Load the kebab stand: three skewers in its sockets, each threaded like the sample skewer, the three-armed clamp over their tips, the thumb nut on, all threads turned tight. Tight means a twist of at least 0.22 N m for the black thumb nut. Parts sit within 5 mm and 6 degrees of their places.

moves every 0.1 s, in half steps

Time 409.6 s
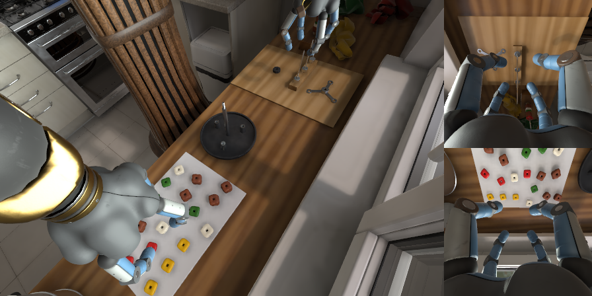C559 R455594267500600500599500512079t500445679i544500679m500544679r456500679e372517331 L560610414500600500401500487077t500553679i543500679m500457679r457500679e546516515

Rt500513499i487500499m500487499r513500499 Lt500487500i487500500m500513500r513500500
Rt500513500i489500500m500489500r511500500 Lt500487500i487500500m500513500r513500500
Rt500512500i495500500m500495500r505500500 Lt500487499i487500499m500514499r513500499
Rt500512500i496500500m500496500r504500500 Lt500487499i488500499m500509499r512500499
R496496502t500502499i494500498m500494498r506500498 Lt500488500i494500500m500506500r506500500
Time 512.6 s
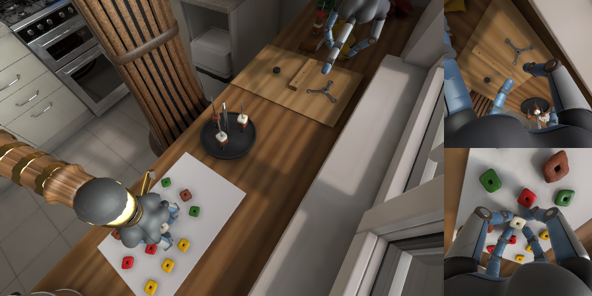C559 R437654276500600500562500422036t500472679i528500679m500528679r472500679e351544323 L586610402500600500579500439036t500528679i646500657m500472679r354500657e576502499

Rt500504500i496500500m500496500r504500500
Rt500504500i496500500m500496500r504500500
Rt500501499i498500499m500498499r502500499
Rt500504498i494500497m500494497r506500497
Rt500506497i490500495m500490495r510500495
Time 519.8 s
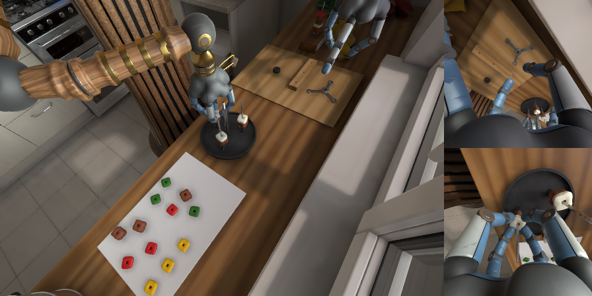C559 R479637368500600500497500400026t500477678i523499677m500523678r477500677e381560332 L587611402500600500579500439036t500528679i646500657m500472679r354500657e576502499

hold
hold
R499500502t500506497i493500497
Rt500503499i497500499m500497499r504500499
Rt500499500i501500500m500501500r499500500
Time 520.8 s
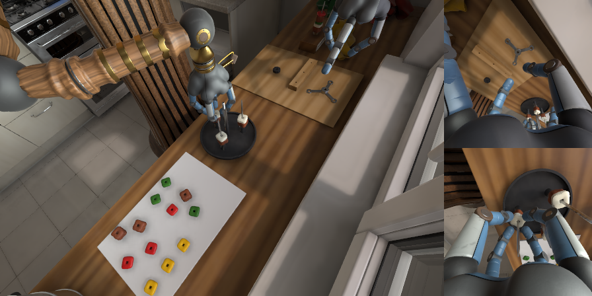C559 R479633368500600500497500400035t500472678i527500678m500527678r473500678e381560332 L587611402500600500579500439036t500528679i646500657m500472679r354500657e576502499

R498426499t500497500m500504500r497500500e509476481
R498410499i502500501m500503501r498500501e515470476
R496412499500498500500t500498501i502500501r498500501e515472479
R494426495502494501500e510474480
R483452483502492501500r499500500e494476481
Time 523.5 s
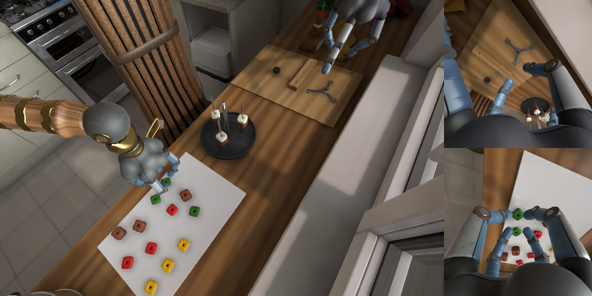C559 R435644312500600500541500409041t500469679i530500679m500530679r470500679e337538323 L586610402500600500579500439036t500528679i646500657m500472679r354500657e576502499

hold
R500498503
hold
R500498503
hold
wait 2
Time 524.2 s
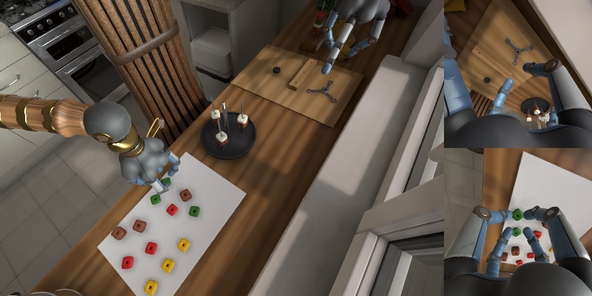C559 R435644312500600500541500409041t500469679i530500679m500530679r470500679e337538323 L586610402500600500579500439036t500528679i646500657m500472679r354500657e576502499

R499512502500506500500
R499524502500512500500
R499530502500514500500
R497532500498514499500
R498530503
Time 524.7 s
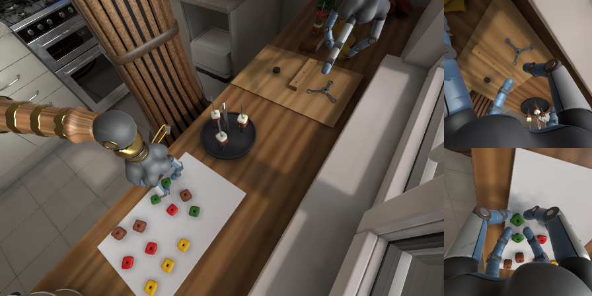C559 R435652313500600500531500405041t500469679i530500679m500530679r470500679e338543326 L586610402500600500579500439036t500528679i646500657m500472679r354500657e576502499

R499522502
R498510499
R499502502500500500500
Rm500501500
hold
Rt500503500i497500500m500498500r502500500
Rt500505500i495500500m500496500r504500500
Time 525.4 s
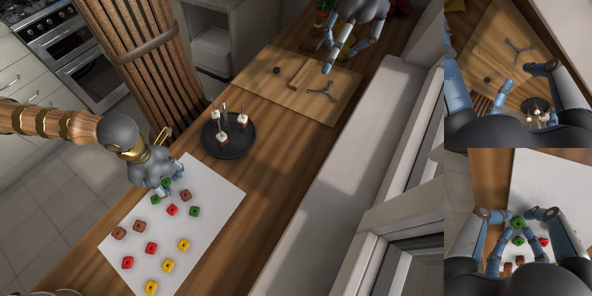C559 R435654313500600500531500405040t500470679i530500679m500530679r470500679e339545327 L586610402500600500579500439036t500528679i646500657m500472679r354500657e576502499

Rt500505500m500495500r504500500
Rt500505500i495500500m500495500r505500500
Rm500495500r505500500
Rt500503498i496500498m500496498r504500498
Rt500505497i492500496m500493496r507500496
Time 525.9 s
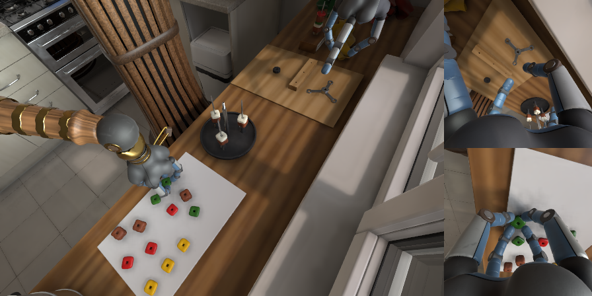C559 R435654313500600500531500405028t500476679i524500679m500524679r475500679e339545327 L586610402500600500579500439036t500528679i646500657m500472679r354500657e576502499

Rt500507497i490500495m500490495r509500495
R499498502t500506497r509500495
R499480502t500506497e503486490
R505456504500498500500
R522442514500496500500
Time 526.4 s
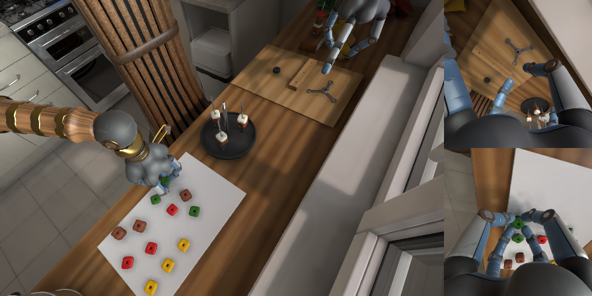C559 R436649313500600500532500405026t500478678i523500678m500523678r476500677e338542326 L586610402500600500579500439036t500528679i646500657m500472679r354500657e576502499

R539438524500496500500
R554434532500494500500
R561430535500492500500e554482470
R564430537500492500500e560480469
R563432536500494500500e562482473
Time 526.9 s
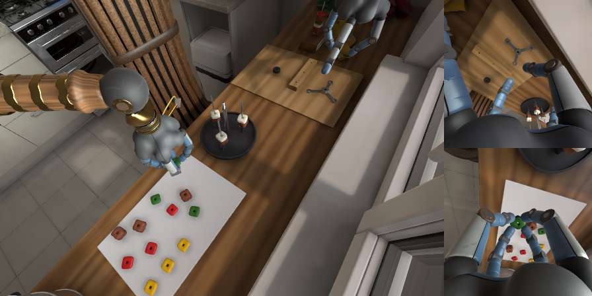C559 R451631321500600500537500407026t500478678i523500678m500523678r476500677e348538319 L586611402500600500579500439036t500528679i646500657m500472679r354500657e576502499

R563434536500494500500e567484477
R566434538500494500500e571486478
R569438541500494500500i491501495m499491495r508500496e577486479
R571444542502494501500e582488483
R568456540500494500500e580490489
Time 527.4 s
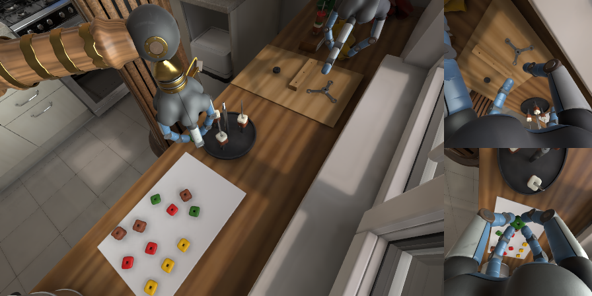C559 R470614332500600500543500410026t500478678i522500678m500523678r476500677e367533314 L586610402500600500579500439036t500528679i646500657m500472679r354500657e576502499

R562468538500494500500e574492494
R550480529501494498500e561494498
R536488522501496498500
R522494514
R511498508498498499500
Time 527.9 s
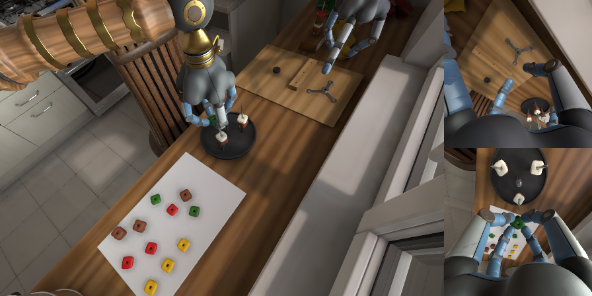C559 R483608339500600500546500411026t500478678i522500677m500523677r476500677e382532313 L587611402500600500579500439036t500528679i646500657m500472679r354500657e576502499

R502500504
hold
R497498500501500498500
hold
hold
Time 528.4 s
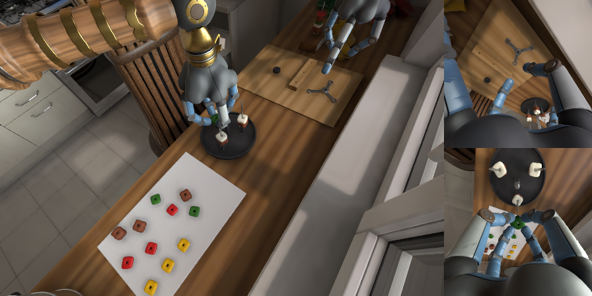C559 R483609340500600500547500412026t500478678i522500677m500523677r476500677e382532313 L587611402500600500579500439036t500528679i646500657m500472679r354500657e576502499

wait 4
R496500499
hold
R496498499
hold
hold
hold
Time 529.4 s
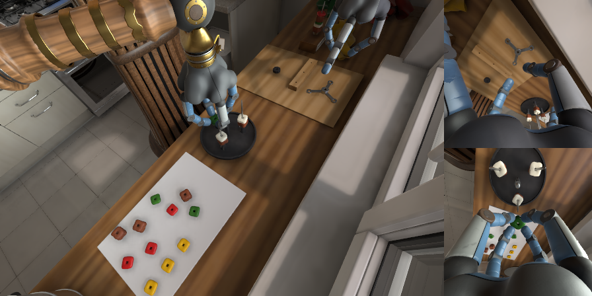C559 R483609340500600500547500412026t500478678i522500677m500523677r476500677e382532313 L587611402500600500579500439036t500528679i646500657m500472679r354500657e576502499

R498502506i492500496m499491496
R500502510
R500502510
R500504510
R499506512
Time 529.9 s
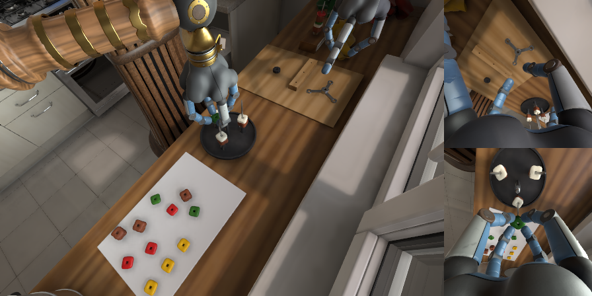C559 R484610342500600500547500412026t500478678i522500677m500523678r476500677e383533314 L587611402500600500579500439036t500528679i646500657m500472679r354500657e576502499

R500506510
R500506510
R499506509
R499506504
R499508502
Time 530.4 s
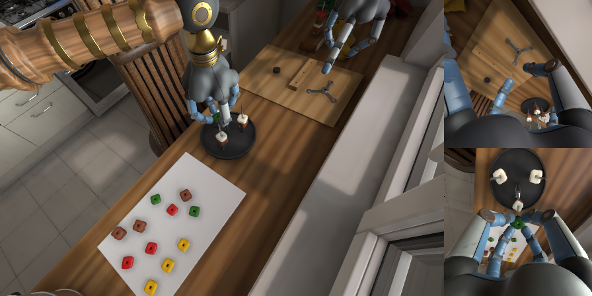C559 R484612344500600500547500412026t500478678i522500677m500523678r476500677e384535315 L587611402500600500579500439036t500528679i646500657m500472679r354500657e576502499

R497510500
R496510499
R496508499
hold
hold
hold
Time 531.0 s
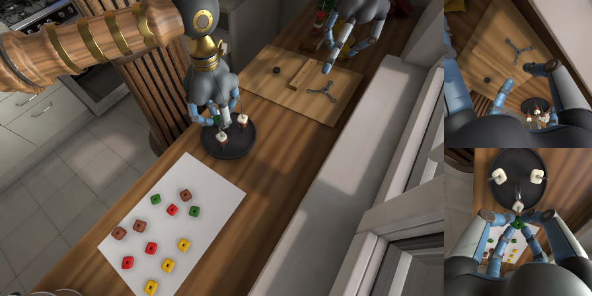C559 R484614344500600500547500412026t500478678i522500677m500523678r476500677e384536315 L587611402500600500579500439036t500528679i646500657m500472679r354500657e576502499

R499516502
R499536502e508510506
R498552503
R497560500
R496558502500500500500
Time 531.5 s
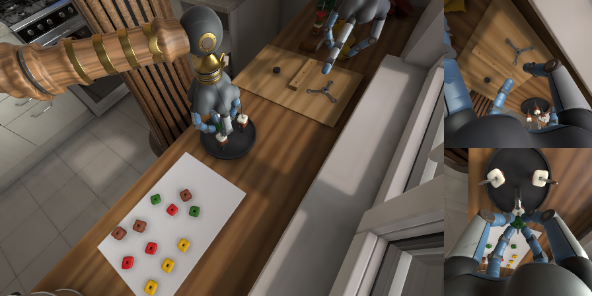C559 R484625344500600500547500412026t500478678i522500677m500523678r476500677e384540318 L587611402500600500579500439036t500528679i646500657m500472679r354500657e576502499

R497548500
R497536500e507510508
R496524499
R497510500
hold
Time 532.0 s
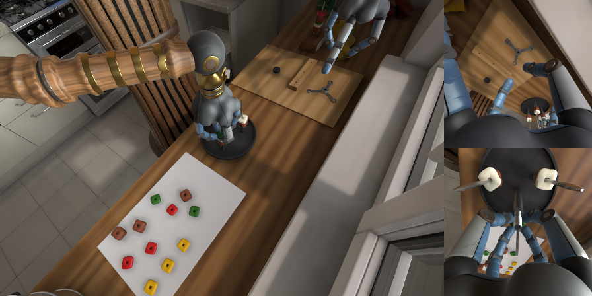C559 R484634344500600500547500412026t500478678i522500677m500523678r476500677e385543320 L587611402500600500579500439036t500528679i646500657m500472679r354500657e576501499

hold
R497500500i493499497m499492496r507500497
Rt500503499i497500499m499496499r503500499
Rt500499500i500501500m500501500r499500500
R497498500i501500500
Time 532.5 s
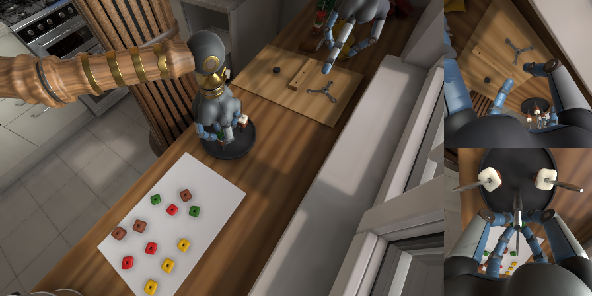C559 R484634344500600500547500412028t500477678i523500678m500525678r475500678e385543320 L587611402500600500579500439036t500528679i646500657m500472679r354500657e576501499

R497498500t500498500i502500500m500502500r499500500
R497492500t500498500i502500500m500502500r498500500
R497472500t500496500i504500500m500504500r496500500
R496450499t500496500i504500500m500503500
R497426500t500496500i504500500m500503500e503470482
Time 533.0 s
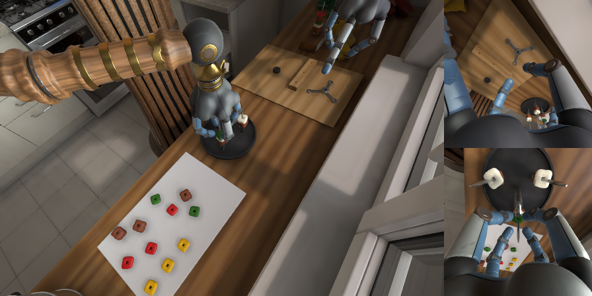C559 R484626344500600500547500412037t500472678i528500678m500529678r471500678e384542319 L587611402500600500579500439036t500528679i646500657m500472679r354500657e576501499

R498412499i503500501m500502501e507460478
R496422495500492500500t500498501r499500501e503462480
R491442486500484500500i502500501e499464482
R482464467502478501500
R476482448502474501500
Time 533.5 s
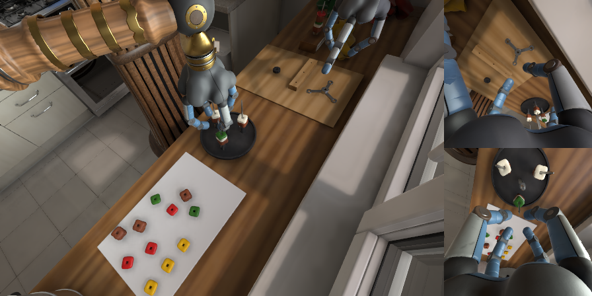C559 R482610339500600500558500419042t500469679i530500679m500530679r470500679e382531313 L587611402500600500579500439036t500528679i646500657m500472679r354500657e576502499

R468500432500470500500
R462516423500466500500e464474488
R460530416500464500500e467478491
R461540414500466500500e471488496
R463550416500470500500e476498499
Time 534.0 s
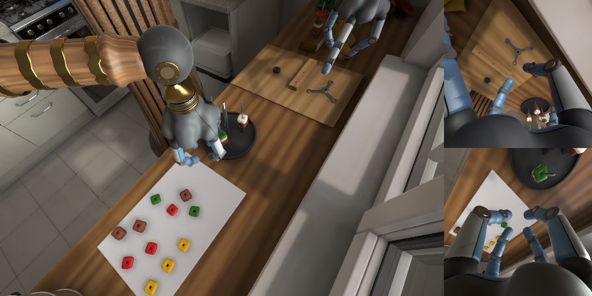C559 R473618316500600500581500442042t500469679i531500679m500530679r470500679e371526310 L586610402500600500579500439036t500528679i646500657m500472679r354500657e576501499

R463556418500470500500e482502501
R463560421498468499500e488506503
R464560424498468499500e495508504
R466558428498468499500e500508503
R468554432498470499500
